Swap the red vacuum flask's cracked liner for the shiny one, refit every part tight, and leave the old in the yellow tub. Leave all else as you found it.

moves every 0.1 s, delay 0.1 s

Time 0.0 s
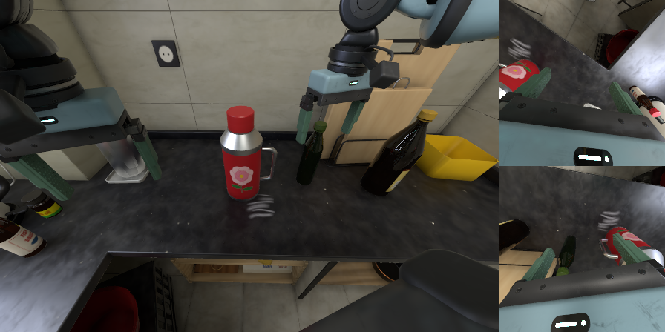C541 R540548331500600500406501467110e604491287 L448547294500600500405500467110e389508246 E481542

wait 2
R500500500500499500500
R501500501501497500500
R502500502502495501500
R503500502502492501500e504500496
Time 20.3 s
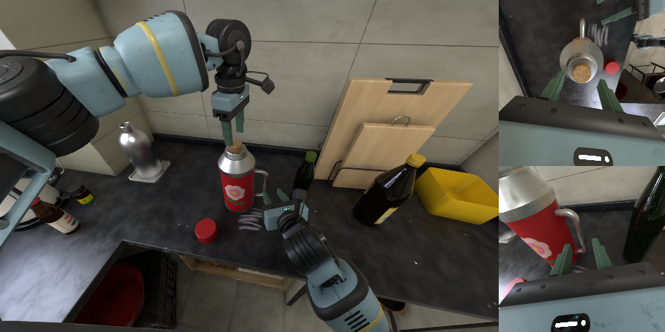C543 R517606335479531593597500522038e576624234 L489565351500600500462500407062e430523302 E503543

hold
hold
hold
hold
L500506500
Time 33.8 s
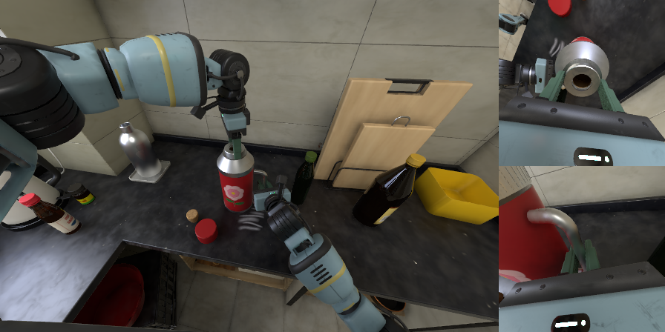C543 R511615355479531593598500522013e569622246 L488577351500600500472500596075e430518300 E503543

hold
L500499500500504500500
L500498500500512500500
L500498500500525500500
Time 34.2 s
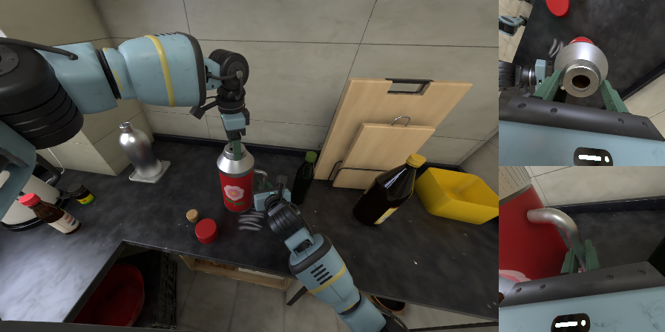C543 R511615355479531593598500522013e569622246 L488577351500600500477500597074e430518300 E503543

L500499500500540500500
L500500500500549500500
L500500501500552500500
L500500500500552500500
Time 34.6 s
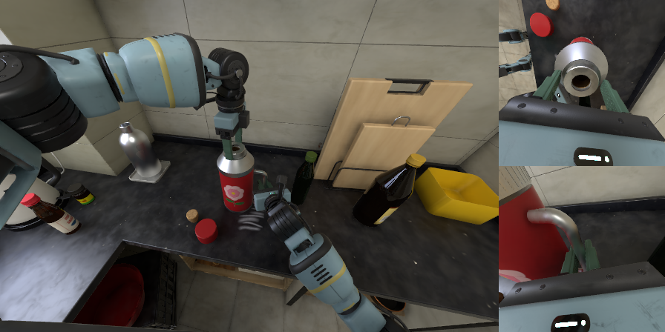C543 R511615355479531593598500522013e569622246 L488577351500600500537500593074e429520301 E503543

L500500500501552500500e501502502
L500500500501552500500
L501500500500552500500
L500500500500552500500
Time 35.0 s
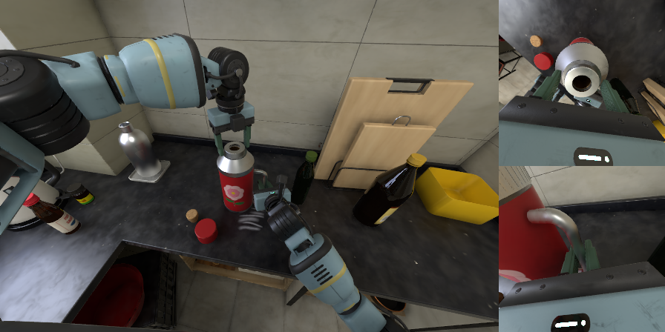C543 R511614355479531593598500522013e569621246 L488576351500600500592500540074e429522301 E503543

L500500500500552500500
L500500500500552500500
L500500500500552500500
L500500500501553500500
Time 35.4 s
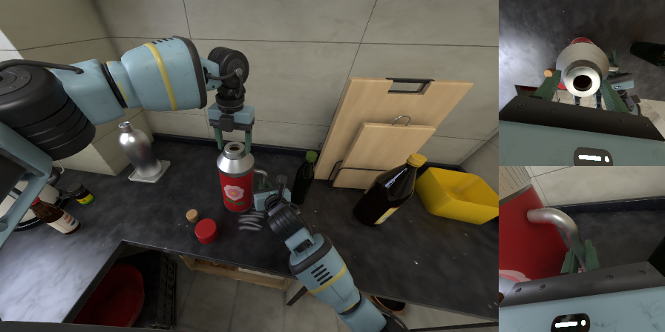C543 R511614355479531593598500522013e569621246 L488576351500600499593500463074e429524302 E503543

L500500500501552500500
L500500500500552500500
L500500500500552500500e501501501
L501500500500552500500
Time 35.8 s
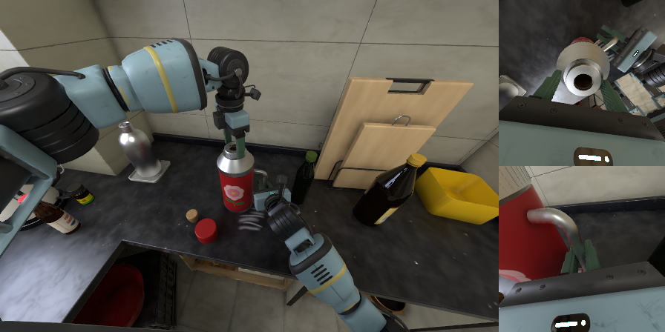C543 R511614355479531593598500522013e569621246 L488576351500600500539500408074e428527302 E503543

L501500499500552500500
L500500500500552500500
L499500500500552500500
L500500500501552500500
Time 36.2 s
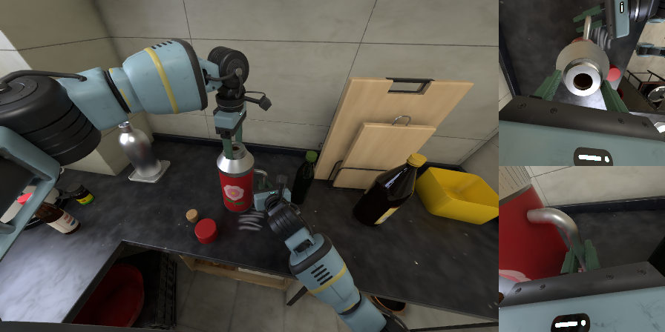C543 R511614355479531593598500522013e569621246 L488576351500600500463500407074e428528303 E503543

L500500500501552500500
L500501500500545501500
L500502500500532501500
L501502500500519500500
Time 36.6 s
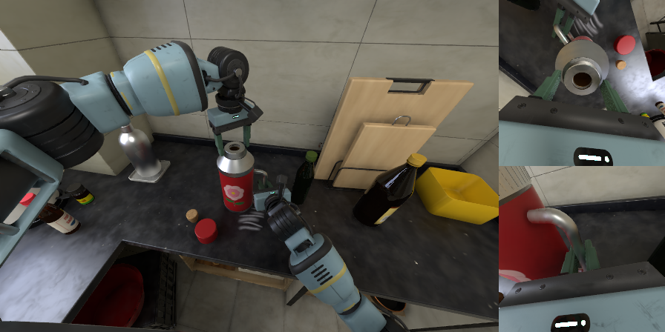C543 R511614355479531593598500522013e569621246 L488576351500600500412500453074e428529303 E503543

L500501500
hold
L500500500500500500500
L500500500500500500460
L500500500500500500460
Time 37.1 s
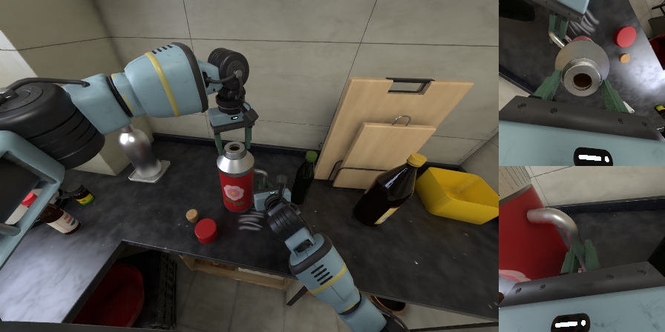C543 R511614355479531593598500522013e569621246 L488577351500600500407500463074e428530303 E503543

L500500500500500500460
L500500500500500500460
L500500500500500500490
L500500500500500500490
L500500500500494500490
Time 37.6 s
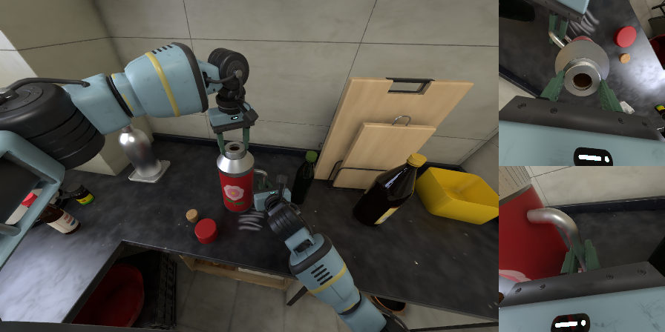C543 R511614355479531593598500522013e569621246 L488577351500600500407500463061e428530303 E503543

L500500500500482500500
L500500500500469500500e500496499
L500500500500458500500
L500500500500452500500
